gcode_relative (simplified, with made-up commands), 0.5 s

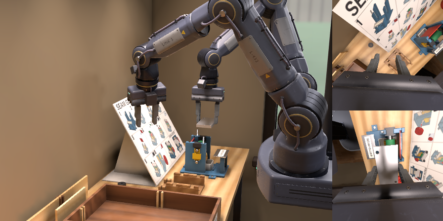R 378 -176 177, 0 0 -100, 100 -1 0, 53. L 525 85 219, 9 -26 -96, -79 -61 9, 43. Base. Camera 104 1397 552, 26 -94 -21, -96 -27 2

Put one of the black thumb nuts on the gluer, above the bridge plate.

T1 G91 G1 X12.7 Y38.2 Z-12.4 A-0.5 B0.2 C1.0 S43.6
T2 G91 G1 X63.0 Y28.5 Z-59.9 A-2.4 B-6.7 C-17.4 S42.5
